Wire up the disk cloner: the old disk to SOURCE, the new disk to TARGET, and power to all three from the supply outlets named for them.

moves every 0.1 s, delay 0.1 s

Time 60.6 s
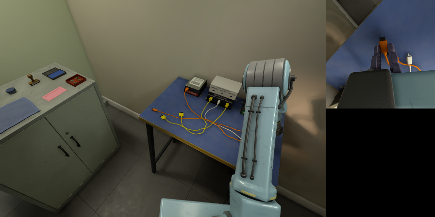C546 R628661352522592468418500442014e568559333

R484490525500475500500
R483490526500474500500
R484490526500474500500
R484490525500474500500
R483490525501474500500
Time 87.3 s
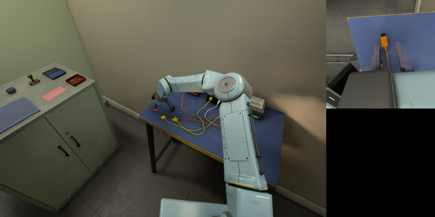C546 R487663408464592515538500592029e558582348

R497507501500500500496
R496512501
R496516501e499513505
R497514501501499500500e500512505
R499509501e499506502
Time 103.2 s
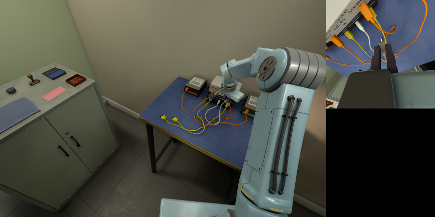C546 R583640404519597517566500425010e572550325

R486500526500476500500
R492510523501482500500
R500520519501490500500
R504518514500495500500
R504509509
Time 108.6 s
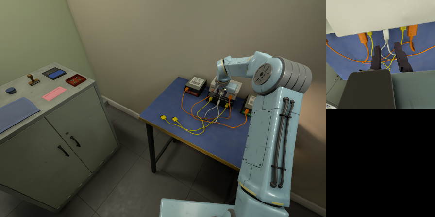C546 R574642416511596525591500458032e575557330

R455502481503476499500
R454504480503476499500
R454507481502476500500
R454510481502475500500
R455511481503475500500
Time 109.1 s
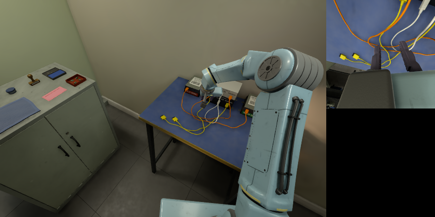C546 R550645405499595532600500503038e571550324

R454512480503476501500
R456514481502477501500
R457516481502477501500e497505506
R457519481503477501500e496508508
R461520482502478501500e493509510
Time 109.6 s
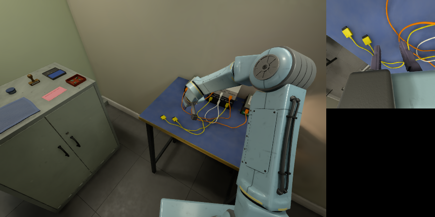C546 R525653394483593533589500546038e567551326

R468520486501483501500e492510511
R477520490501488501500
R488517495501494501500
R496512498500498501500
R500505499
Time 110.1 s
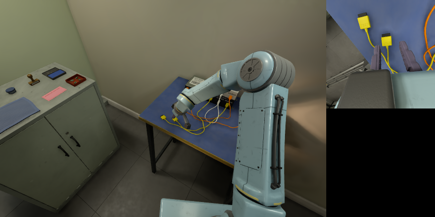C546 R515662389475592530578500563038e563555331

hold
R500500500
hold
hold
R500503501500501500500
R499506502500503500497
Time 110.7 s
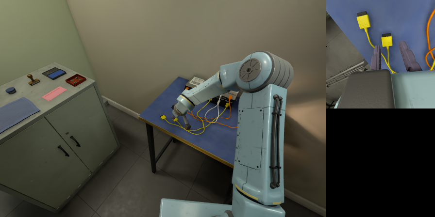C546 R515663389475592530578500563038e563556332

R498511502500504500500
R499515502500504499500
R500514501
R500509500
R500504500
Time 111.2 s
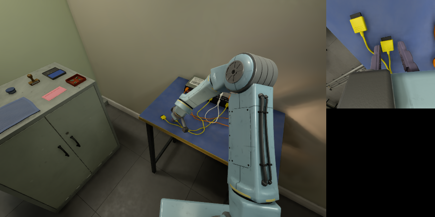C546 R514670390477592531581500559035e556558334

R499502500
R500501500
hold
R500500500500500500465
hold
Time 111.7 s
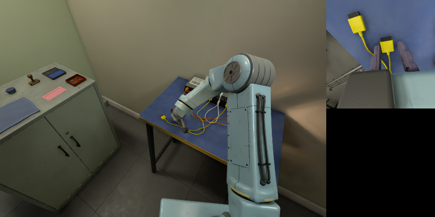C546 R514670390477592532581500559033e555558334

hold
hold
hold
hold
hold
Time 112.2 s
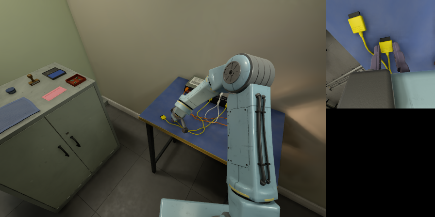C546 R514670390477592532581500559024e555558334

hold
R500495500
R501490501500501500500
R503482504500503500500
R505475509500506500500
R511473519500513500500
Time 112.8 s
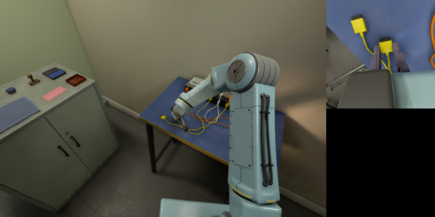C546 R515664391479592532583500556024e559555331

R516473529500520500500
R518478532500523500500
R520483533500524500500
R520489534501525500500
R520493534501525500500
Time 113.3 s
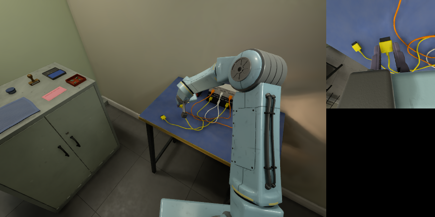C546 R524652407492592538598500519024e555554331

R520496533500524500500e490514513
R521497533500524500500e491518515
R520500533500524499500e489521516
R519501532500524499500
R520505532500524500500
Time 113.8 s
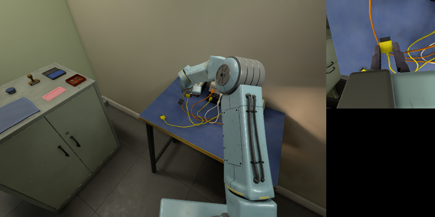C546 R535651426511592537596500473024e550565340

R519510531500522500500
R515517525500515500500
R510521517501507500500
R508515511
R505507508
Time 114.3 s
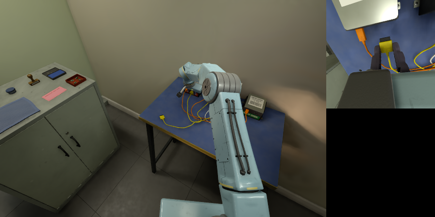C546 R543658439520592533585500447024e547581348

R503503504
hold
hold
hold
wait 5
R501499503499500500500
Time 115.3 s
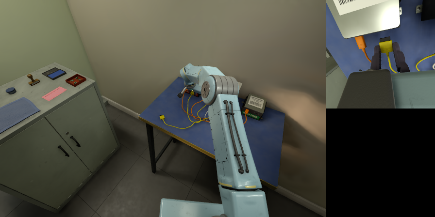C546 R544659440520592534585501447024e547582349

R502499505
R503500506499501500500
R503500505
R503501504
R503500504500500499500
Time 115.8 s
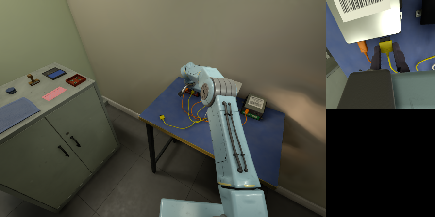C546 R545659443521593532585500447024e547586350

R504499503501500499500
R505500502
R502500503
R500500505501500499500
R502500505
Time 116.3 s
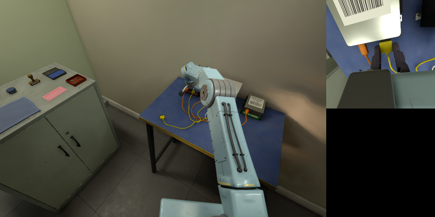C546 R546659444521592532584499446024e547588351

R505500505
hold
hold
R505500504
hold
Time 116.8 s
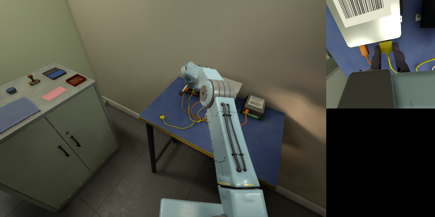C546 R546659444521592532584500446024e548588351

hold
R505500505502500498500
R506500506
R508500508502499498500
R509500509503499498500
R509500508
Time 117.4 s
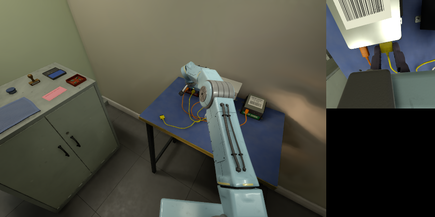C546 R546659445522592533584499446024e547589352

hold
hold
R505499505501499500500
R502499502500499501500
R500499500500500500500
R500499500500500500500
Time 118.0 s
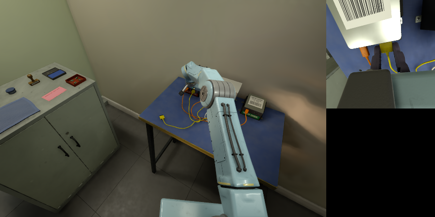C546 R546659445521592532585499447024e547589351

R500499499
hold
hold
R500500499499500500510
R500500499499500500507
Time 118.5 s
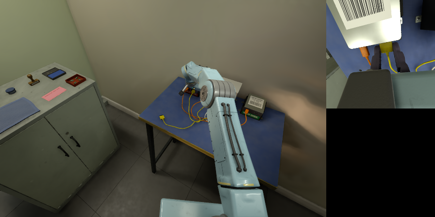C546 R546659445520592532585500447024e548588351

hold
hold
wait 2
R498496497
R495492494500500500503
R488488487500497500500
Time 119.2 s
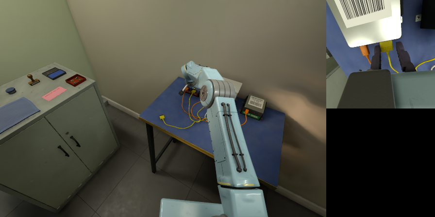C546 R545658444520593532585500447033e547586350

R481489481500493500504
R472494473500488500500
R466500468500484500500
R464502465500482500500e497470483
R463503464500481500500e497473483
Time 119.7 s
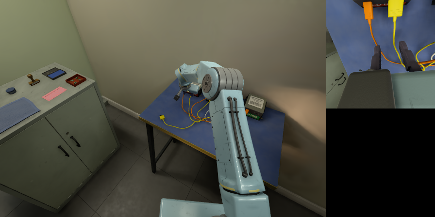C546 R530655428512592536595499469037e545569342

R463503464501481500500e494476484
R462503464500481500500
R463503464500481500500
R463503464500482500500
R463503464500482500500
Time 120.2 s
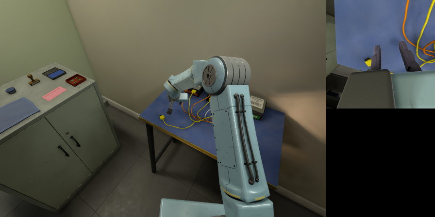C546 R509657408499592539600499505037e540557333

R465503466500482501500
R470507471500484501500
R478510478500488500500
R487511487500493500500
R496510495
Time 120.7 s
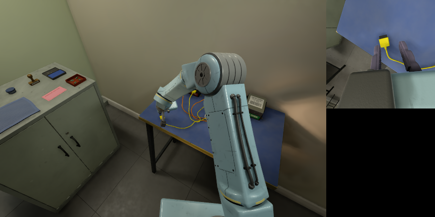C546 R496660394489592538596500529037e535554330

R499507499
hold
hold
hold
R500503501
R499507502499499500497
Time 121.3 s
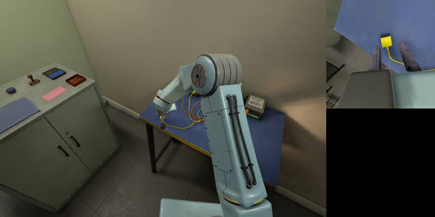C546 R495663393488592538595500530037e533555330

R498512502
R499515502500499500500
R499513501
R499509500
R500504500
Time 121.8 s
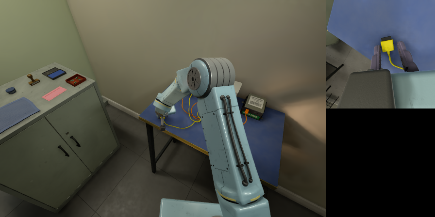C546 R494669394488592537595500532034e530559333

R500502500
hold
hold
R500500500500500500466
hold
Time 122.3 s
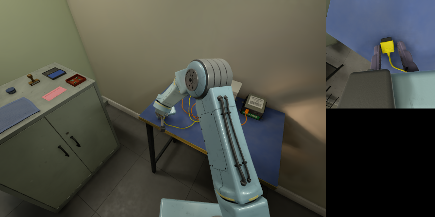C546 R495670394488592537595500531034e530560333

hold
hold
hold
hold
hold
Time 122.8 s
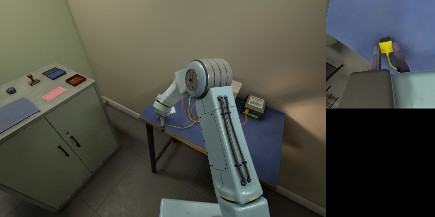C546 R495670394488592537595500531024e530560333

hold
R500495500
R501489500
R508481499500501500500
R517476499500503500500
R530476498500506500500
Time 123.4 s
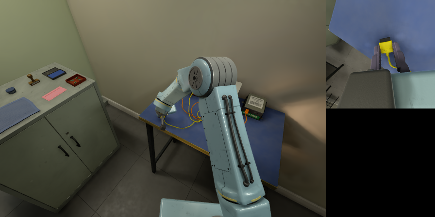C546 R496665394488592537595500531024e533557332

R542480497500508500500e528482488
R549482497500509500500
R549483497500510500500
R549483497500510500500
R551483496500510500500
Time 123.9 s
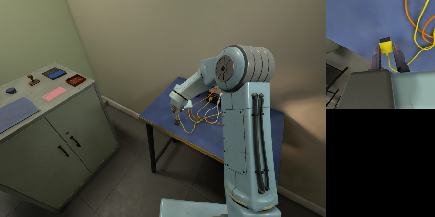C546 R521653393494592539599500514024e550545323

R550485496499510500500
R550485496499510500500
R550486496500510500500
R550486496500510500500
R550486497500510499500
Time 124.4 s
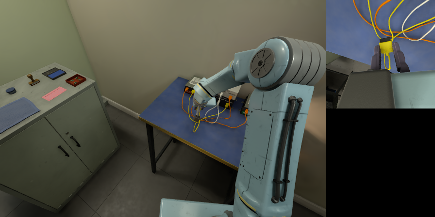C546 R546646391501592539600500497024e561541316

R551486497500510499500e524495486
R552489496500511500500
R552492496500511500500
R551496496500510500500
R552500496500510500500
